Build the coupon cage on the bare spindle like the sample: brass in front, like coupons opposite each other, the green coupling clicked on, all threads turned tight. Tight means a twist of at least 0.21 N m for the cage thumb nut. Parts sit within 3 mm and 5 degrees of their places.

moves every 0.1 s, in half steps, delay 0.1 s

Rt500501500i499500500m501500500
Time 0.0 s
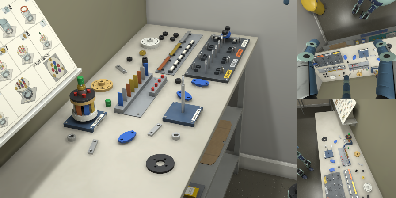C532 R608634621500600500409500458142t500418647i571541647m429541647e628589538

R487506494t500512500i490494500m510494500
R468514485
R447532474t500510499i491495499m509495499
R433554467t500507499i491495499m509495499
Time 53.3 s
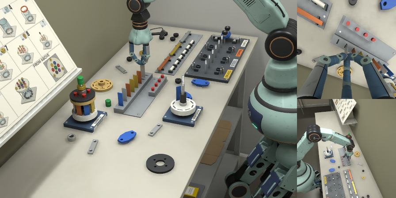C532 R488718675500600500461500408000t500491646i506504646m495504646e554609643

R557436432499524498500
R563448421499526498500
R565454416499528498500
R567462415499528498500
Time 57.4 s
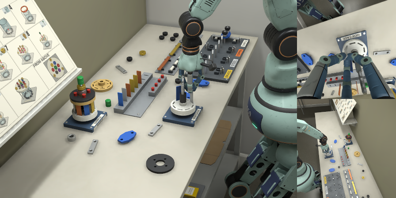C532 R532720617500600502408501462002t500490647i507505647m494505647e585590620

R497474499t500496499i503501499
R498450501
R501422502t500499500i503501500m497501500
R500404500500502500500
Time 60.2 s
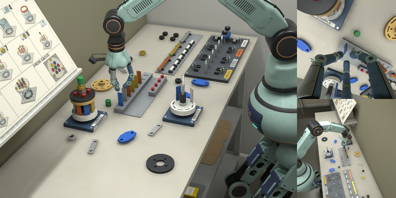C532 R467720627500600500538500592020t500482647i515509646m484509646e544617624

R500534500
R499526498t500505500i497498500m504497500
R502516499
R500508500t500505500i496498500m504497500
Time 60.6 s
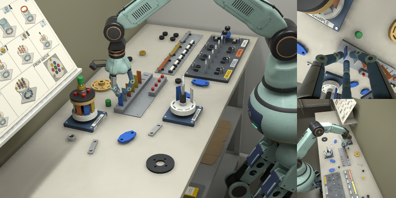C532 R467727627500600500538500593016t500485647i514508646m486508647e541620624

Rt500505500i496498500m504498500
Rt500505500i496498500m504498500
Rt500505500i496497500m505498500
Rt500502499i498498499m503498499
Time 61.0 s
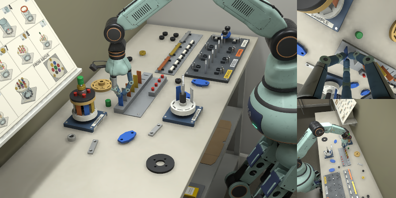C532 R467727627500600500538500593007t500490647i510507647m490506647e541620624

Rt500507496i492494495m508494495
Rt500512493i487491491m513491491
Rt500513492i486491490m513490490
Rt500514492i488491492m512490491
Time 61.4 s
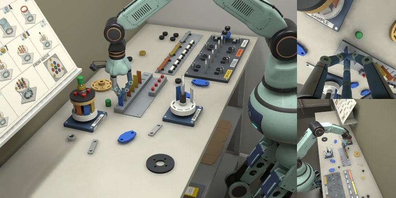C532 R467727627500600500538500593001t500491646i506505645m494505645e541620624

R500496500
R500474500t500513493i489491493m511490492
R504450499
R520430490
R539420480
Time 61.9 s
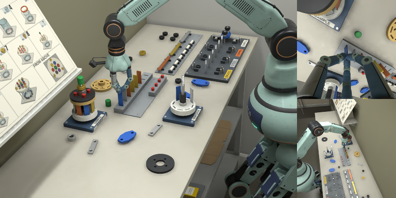C532 R467722627500600500538500593000t500491646i506505645m494505645e543617624

R567430469500498500500i490490493m511489492
R589448458500494500500
R596462455499482498500
R597470457499470498500
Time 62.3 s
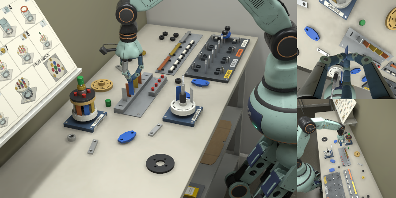C532 R481707620499600500536500593000t500491646i506505645m494504645e558604621

R601474455499462498500i491490493m510489492
R607478455501458497500
R610482456501456497500
R609486461499458498500
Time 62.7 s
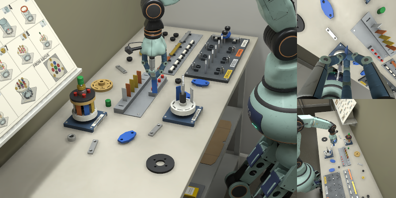C532 R502701611499600501511500599000t500491647i506504645m494504645e576593619

R606492468499460498500
R594504482499462498500t500515492m509488492
R558528500499466498500
R523550514499470498500
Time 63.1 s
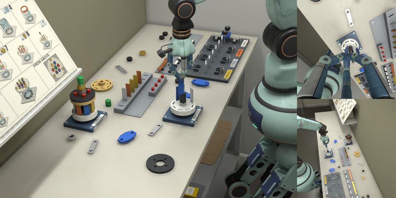C532 R525700604499600501480499598000t500491647i506504645m494504645e594587620

R503556512499476498500
R500552504499480498500i492490493
R500532500
hold
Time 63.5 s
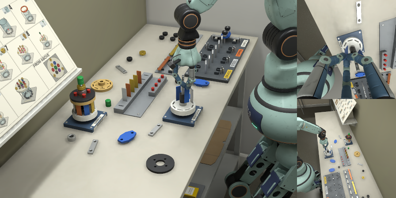C532 R528711606500600500462500593000t500491647i506504645m494504645e589589619

Ri493490494m508488493
hold
R500500500
R502504499497498499500
R502506499493496499500
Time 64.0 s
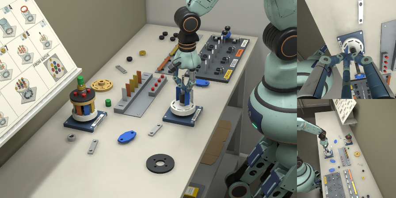C532 R528712606500600500461500592000t500490647i506504645m494504645e588589619

R500508500493496499500
R500510500496498500500
R500510500
R502510499t500516491i494490494m507488493
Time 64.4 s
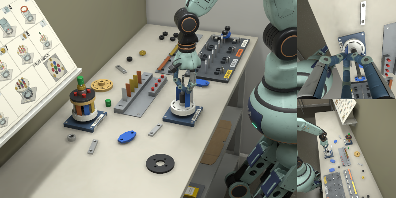C532 R528714606501600496459504591000t500490647i506504645m494504645e587589619

R502510499
R500510500
R500510500
R500510500
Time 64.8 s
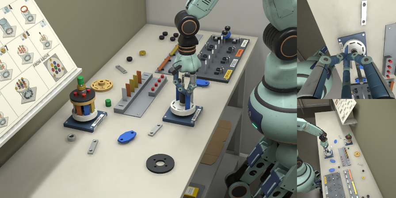C532 R528716606501600496459504591000t500491647i506504645m494504645e585590619

R500510500i495489495
R500510500
R500510500
R500510500
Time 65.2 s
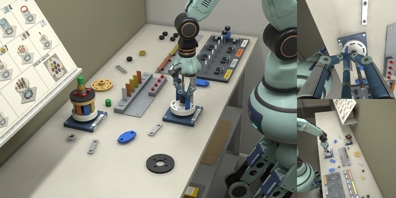C532 R528719606501600496459504591000t500490647i506504645m494504645e583590619

hold
R498502501
hold
R500500500
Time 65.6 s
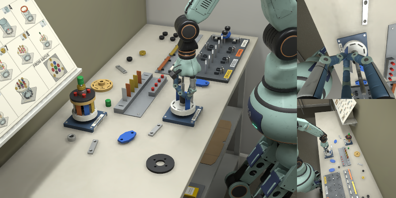C532 R528720606501600496459504591000t500490647i507504645m494504645e582591618

Rt500513493i495494496m506493495
R500502500t500504498i499497499m502497499
Rt500499500i501500500m499500500
Rt500497500i503501500m497501500
R499496503t500497500i504502500m496502500
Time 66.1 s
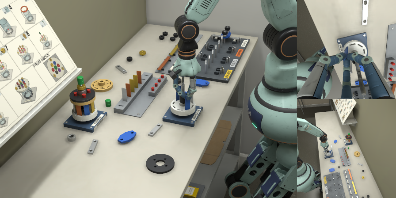C532 R528720606501600495459504591002t500489647i507505645m493505646e582591618

R499474503m497501500
R500448500t500495499i505502500m495502500
R502422499500504500500i504502501m495502501
R500404500500508500500t500497500i504502501m496503501
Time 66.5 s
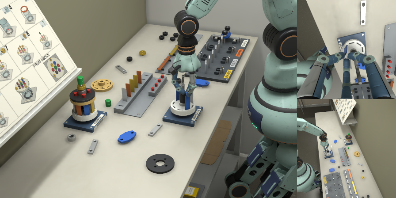C532 R528714606501600495459504591011t500485647i511507645m489506646e587589619

R493402503501516497500m497502501
R480420508501524497500
R442464523504530499500
R410504538504534499500
